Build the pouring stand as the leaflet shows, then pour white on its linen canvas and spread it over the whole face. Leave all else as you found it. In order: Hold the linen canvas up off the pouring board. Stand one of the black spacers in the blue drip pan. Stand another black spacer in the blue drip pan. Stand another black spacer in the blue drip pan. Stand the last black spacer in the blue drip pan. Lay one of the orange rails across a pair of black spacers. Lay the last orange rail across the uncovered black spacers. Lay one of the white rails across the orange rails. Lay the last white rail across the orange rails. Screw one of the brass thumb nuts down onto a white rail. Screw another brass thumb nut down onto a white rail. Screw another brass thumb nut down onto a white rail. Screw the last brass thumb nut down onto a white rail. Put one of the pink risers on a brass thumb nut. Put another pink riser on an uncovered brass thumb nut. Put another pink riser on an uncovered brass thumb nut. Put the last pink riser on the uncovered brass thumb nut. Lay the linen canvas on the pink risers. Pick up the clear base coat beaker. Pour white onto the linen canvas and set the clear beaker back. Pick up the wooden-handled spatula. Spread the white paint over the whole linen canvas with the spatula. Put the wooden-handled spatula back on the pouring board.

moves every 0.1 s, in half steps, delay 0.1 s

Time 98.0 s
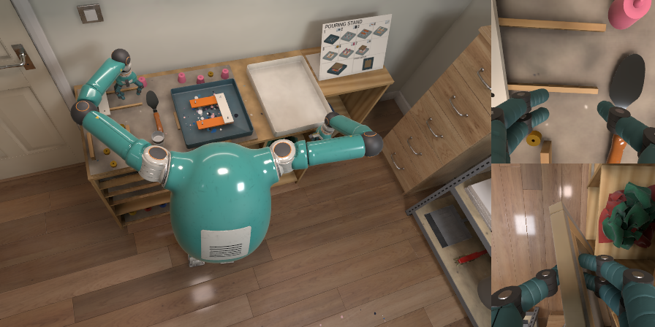C562 R637875472500600500462500593009t500487644i512513645m488512646e649770415 L403845508500600500595500532052t500535645i512466647m488466647e386784435

L374504501
L396510501
L430524501
L464528501
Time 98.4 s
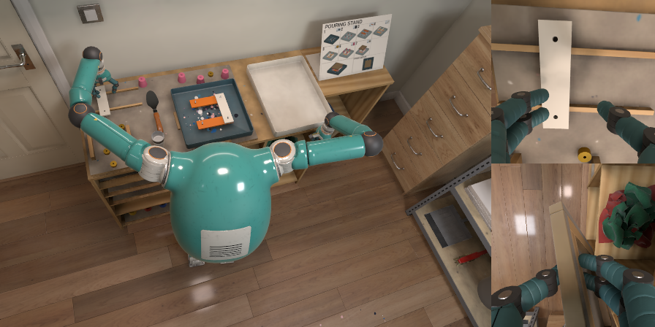C562 R637875472500600500462500593009t500487644i512513645m488512646e649770415 L377846508500600500595499532052t500535645i512466647m488466647e385786434

L487516501
hold
hold
hold
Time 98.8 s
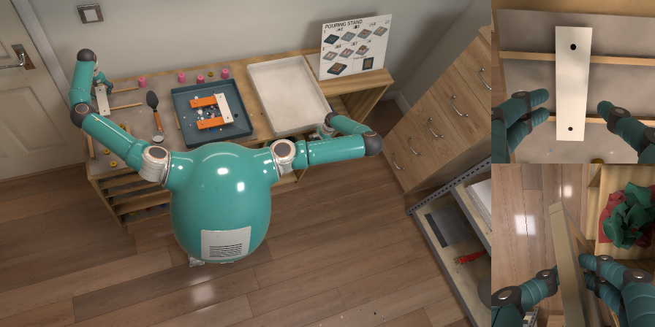C562 R637875472500600500462500593009t500487644i512513645m488512646e649770415 L372850508500600500595500532052t500535645i512466647m488466647e386788435

L498516501500498500500
L497532499
L497544499500498500500
L500544500500498500500
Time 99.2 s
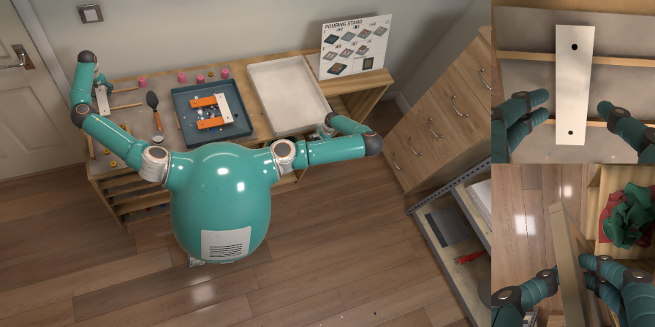C562 R637875472500600500462500593009t500487644i512513645m488512646e649770415 L372853508500600500595500533052t500535645i512466647m488466647e386789435

L500538500
L500526500
L499514498
L500504500
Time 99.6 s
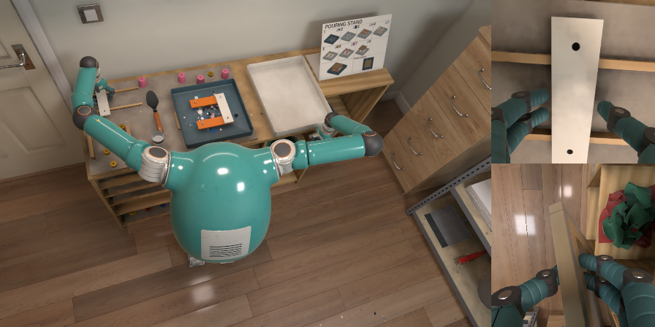C562 R637875472500600500462500593009t500487644i512513645m488512646e649770415 L372861508500600500594500534052t500535645i512466647m488466647e386792435

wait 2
Lt500495500i500505500m500505500
hold
Lt500495500i500505500m500505500
Lt500495500i500506500m500505500
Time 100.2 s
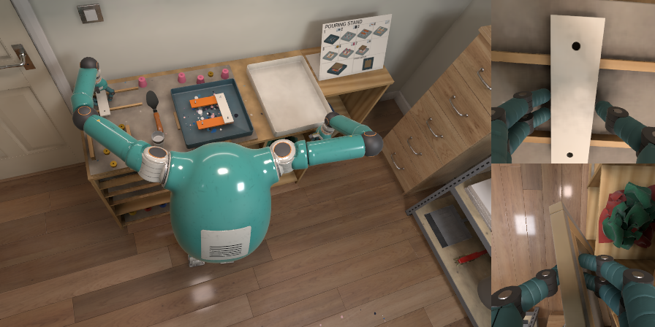C562 R637875472500600500462500593009t500487644i512513645m488512646e649770415 L372861508500600500594500534046t500532645i512469647m488469647e386793435

Lt500500501i500506500m500505500
Lt500495499i500504499m500504499
Lt500485495i500510497m500510497
Lt500475491i500516495m500516495
